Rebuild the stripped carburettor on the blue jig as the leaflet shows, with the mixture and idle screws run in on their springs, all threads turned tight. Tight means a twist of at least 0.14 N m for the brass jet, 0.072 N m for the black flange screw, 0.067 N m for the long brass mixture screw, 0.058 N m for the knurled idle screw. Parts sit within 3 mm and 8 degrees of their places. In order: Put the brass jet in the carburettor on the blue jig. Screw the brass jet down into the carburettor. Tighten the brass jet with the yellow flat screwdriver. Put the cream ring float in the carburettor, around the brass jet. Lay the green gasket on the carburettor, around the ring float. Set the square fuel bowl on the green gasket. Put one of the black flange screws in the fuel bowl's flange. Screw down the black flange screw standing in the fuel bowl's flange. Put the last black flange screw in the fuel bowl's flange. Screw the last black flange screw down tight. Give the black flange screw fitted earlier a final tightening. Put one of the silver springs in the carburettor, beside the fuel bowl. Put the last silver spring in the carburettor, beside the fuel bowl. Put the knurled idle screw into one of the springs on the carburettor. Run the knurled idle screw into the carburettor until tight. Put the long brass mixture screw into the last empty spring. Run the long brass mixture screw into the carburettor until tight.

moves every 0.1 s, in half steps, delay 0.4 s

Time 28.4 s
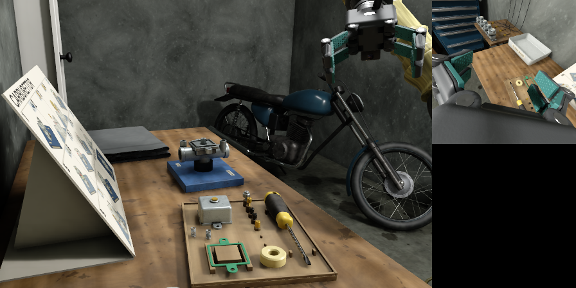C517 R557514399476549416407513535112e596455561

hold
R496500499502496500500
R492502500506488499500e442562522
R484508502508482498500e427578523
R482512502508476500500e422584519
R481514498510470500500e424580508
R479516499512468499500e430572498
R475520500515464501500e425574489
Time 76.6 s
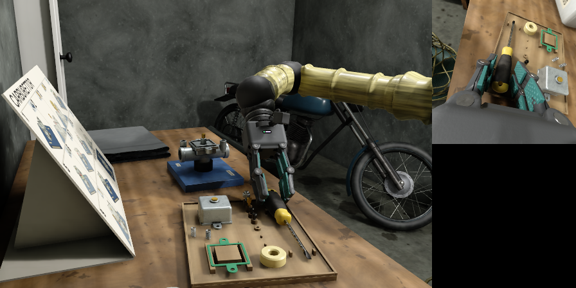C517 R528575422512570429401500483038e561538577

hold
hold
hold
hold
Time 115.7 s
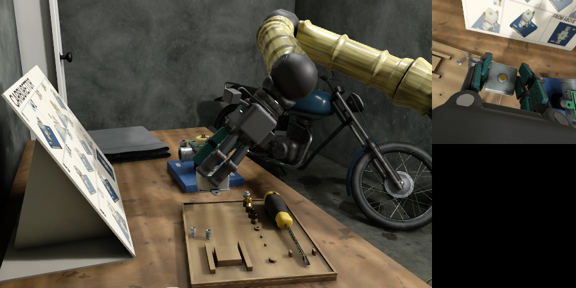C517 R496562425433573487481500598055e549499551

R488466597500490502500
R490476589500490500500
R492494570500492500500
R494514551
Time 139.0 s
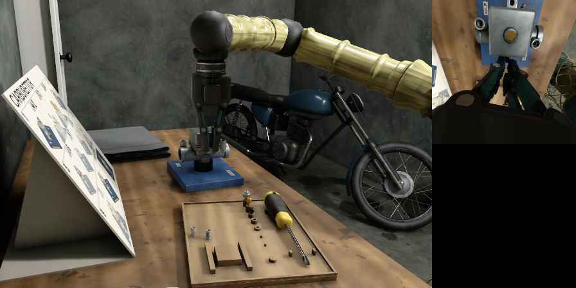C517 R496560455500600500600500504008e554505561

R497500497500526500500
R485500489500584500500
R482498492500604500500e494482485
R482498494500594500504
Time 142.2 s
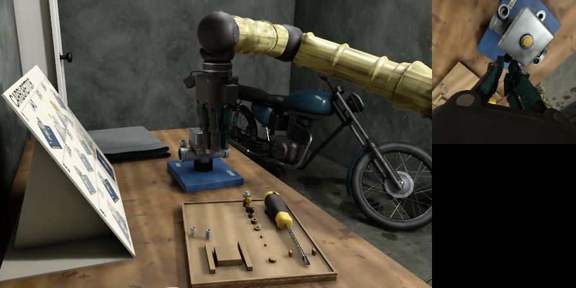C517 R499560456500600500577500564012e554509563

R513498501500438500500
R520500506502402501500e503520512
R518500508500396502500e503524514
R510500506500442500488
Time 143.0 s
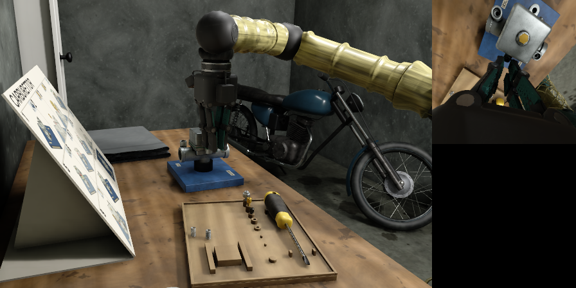C517 R499560456500600500580500559012e554509563

R498500499500518500500e500496498
R513500501500438502500
R520500506500402502500e506520515
R518498508500396500500e506522517
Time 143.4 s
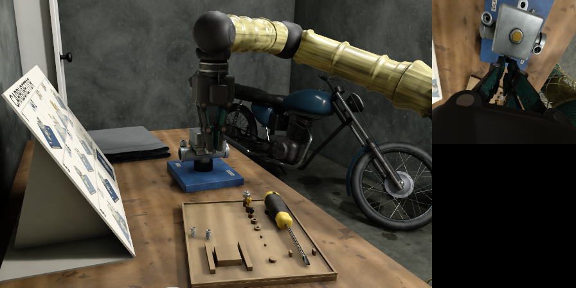C517 R497560455500600500595500530008e554506561

R510500506500442500488e502514508
R495500497500526500500e497496495
R485500489500584500500
R481500490500604500500
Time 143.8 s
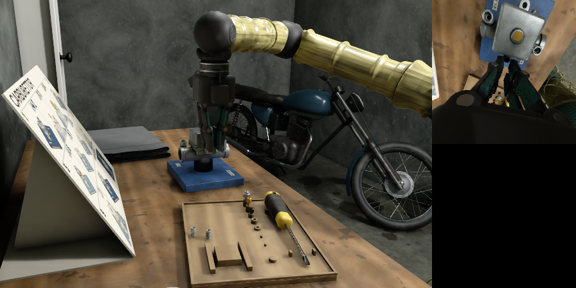C517 R498560455500600500590500543012e554507562

R482500494498594500504e498486490
R498500499498520500500e500502500
R513500501500438500500
R520498506500402502500e502518510
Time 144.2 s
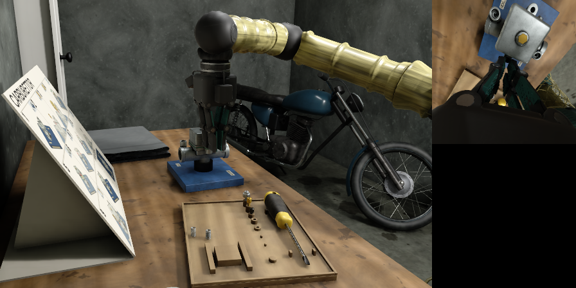C517 R498560455500600500592500539008e554507562

R518498508500396502500e503524514
R510500506500442500488
R495500497500524498500
R485500489500584498500
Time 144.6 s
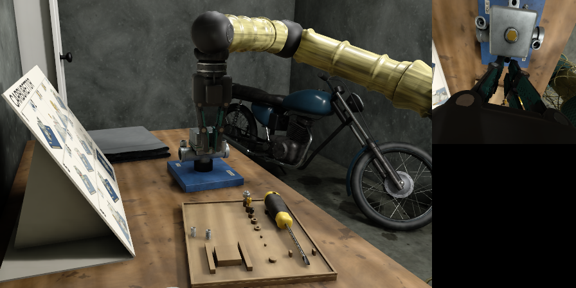C517 R497560455500600500597500524012e554506562

R482500492500604500500e494480483
R482500494500602500504e494484485
R487498497500564500500e498490492
R496498499500524502500
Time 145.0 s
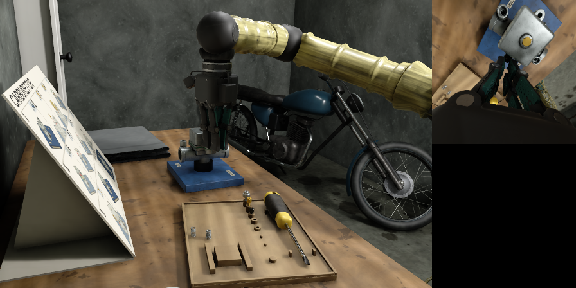C517 R499560456500600499583500556008e554509563

hold
R500500500500500500500
R500500498
hold
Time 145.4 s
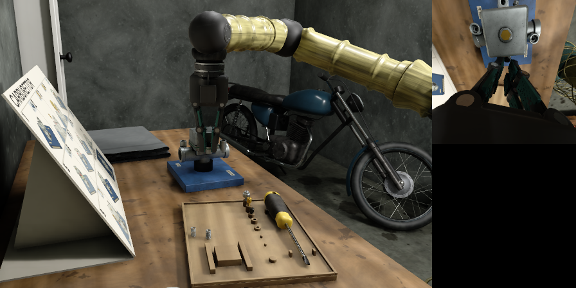C517 R495560455501600500600499494012e553505560

hold
hold
R511500502500454500500
R519500502500410500500e503518512
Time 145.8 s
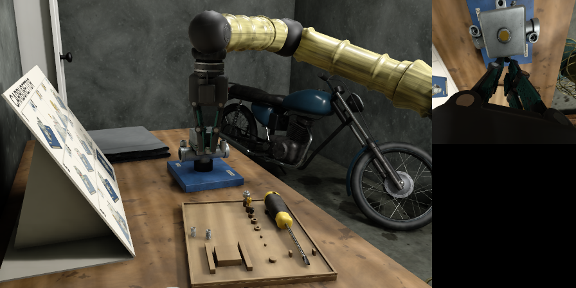C517 R495560455500600500600500492012e553505560

R520500506500394502500e503522514
R518500508500396502500e506520515
R510500506502444500488
R497500497500524500500
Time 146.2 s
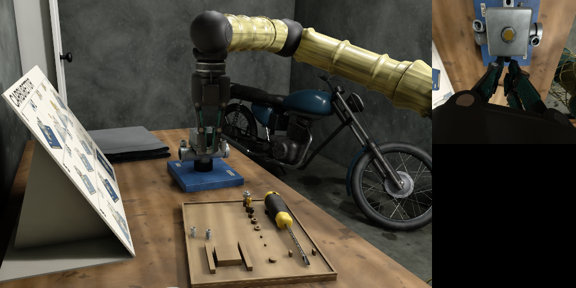C517 R496560455500600500599500515012e554505561

R486498491500584498500e495484487
R482498492500606498500e492484483
R482498494500592500504
R498498499500518502500
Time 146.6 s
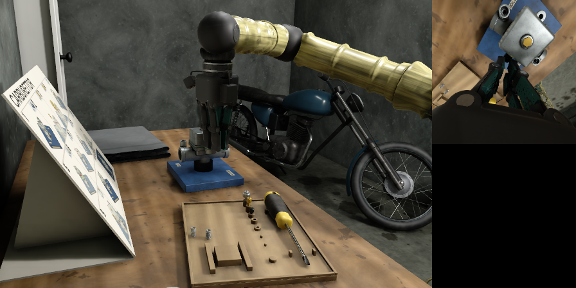C517 R499560456500600500578500562008e554509563

R513498501500436502500
R520500506500400500500e503522514
R518500508500396500500e504526516
R510500506500444500488
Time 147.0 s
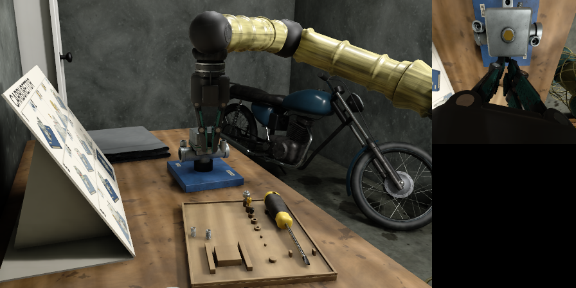C517 R495560455500600500600500503012e553506561

R497500497500526500500
R485500489500584500500
R482500492500604500500e495482487
R482500494500594500504e495488489
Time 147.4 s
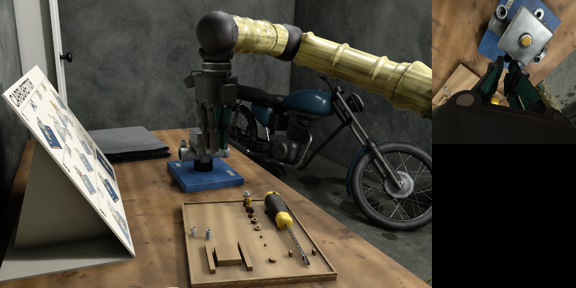C517 R499560456500600500577500564012e554509563

R498500499500518500500e500500500
R513500501500438500500
R520498506500402502500
R518498508500396502500e506522517
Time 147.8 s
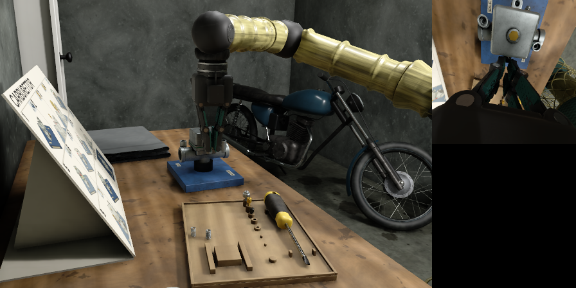C517 R497560455500600500598500521008e554506561

R510500506500444500488
R495502497500526498500
R485500489500584498500
R482500492500604500500e494482485
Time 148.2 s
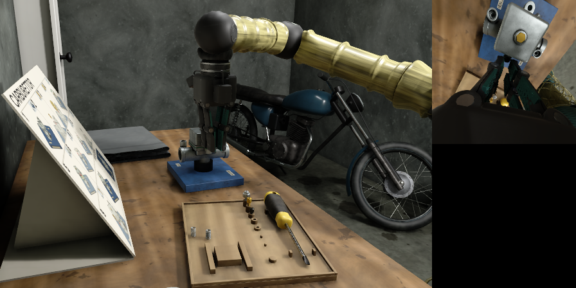C517 R498560456500600500586500552012e554507562

R482500494500592500504e495488489
R498500499500520500500e500498498
R513498501500438502500
R520498506500402502500e503520512
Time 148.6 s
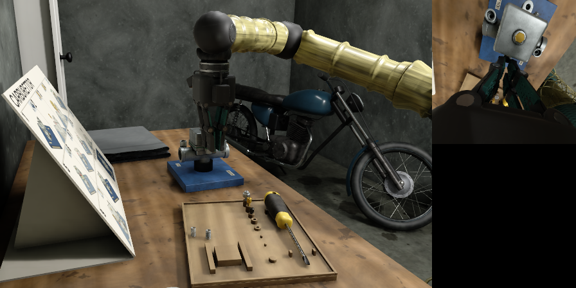C517 R497560455500600500595500530008e554507562

R518500508500396500500e503522514
R510502506500444500488
R497500497500524500500
R487498489500582500500e495484487
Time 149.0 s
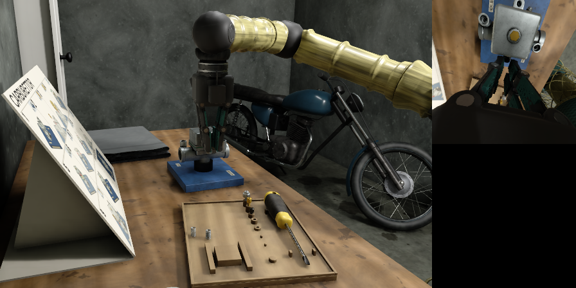C517 R497560455500600500594500534012e554506562

R482498492500604498500e494484485
R482498494500594500504e495484487
R498498499500520500500e500496498
R513498501500438502500
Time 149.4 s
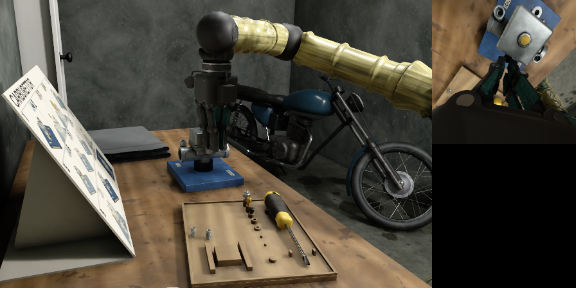C517 R498560456500600500588500548008e554508563

R520500506500402502500
R518500508500396500500e506522517
R510500506500442500488e502518510
R495500497500526500500e497498497
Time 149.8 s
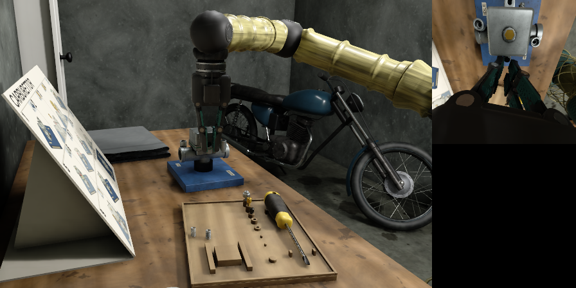C517 R496560455500600500599500516012e553506561

R486498491500584498500
R482498492500604498500e494480485
R482498494500594500504e497484488
R498498499500520502500e500498498
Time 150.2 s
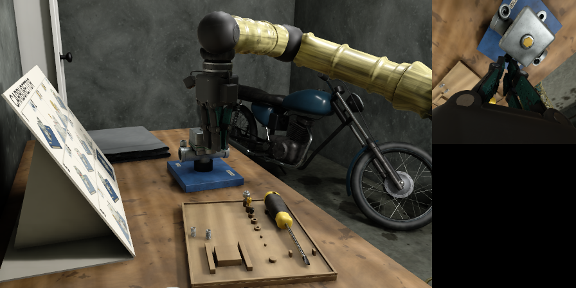C517 R499560456500600500578500562008e554509564

R513498501500438502500
R520500506500400500500
R518500508502396500500e506518515
R510500506500444500488e502516508
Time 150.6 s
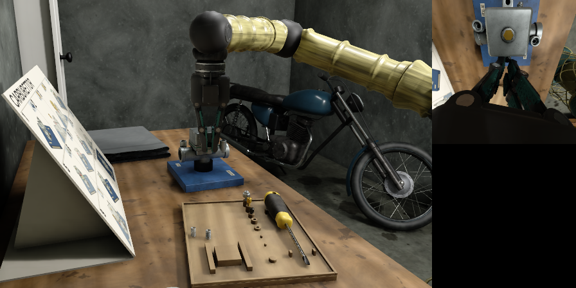C517 R496560455500600500600500503012e553506561

R497500497500524500500e497500497
R486500491500584500500
R482500492500606500500
R483500496500594500504e497484488
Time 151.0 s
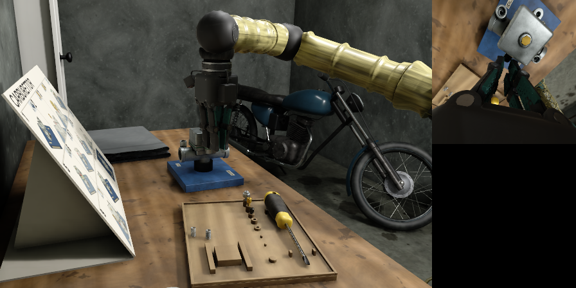C517 R499560456500600500580500560012e554508563

R498500499500518500500e498502499
R513500501500436500500
R520498506500400502500
R518498508500396502500e506522515
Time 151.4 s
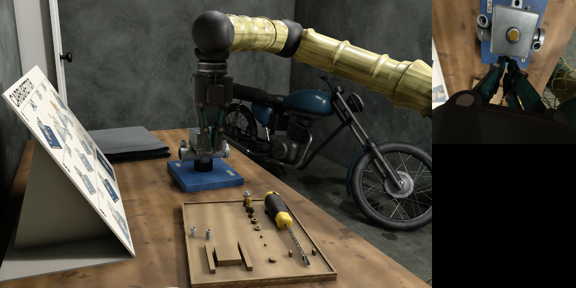C517 R496560455500600500599500511008e554506561

R510500506500442500488
R495502497500526498500
R486500491500584498500
R482500492500604500500e494482485
